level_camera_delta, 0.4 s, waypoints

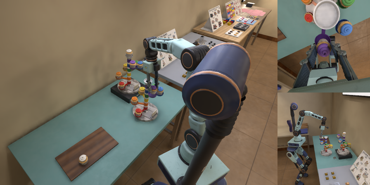R 119 682 864, 13 98 -16, 78 0 63, 45. Base. Camera 996, 3 64 76, 100 -4 0

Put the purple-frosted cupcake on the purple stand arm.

R500505500500501500499 B500500500
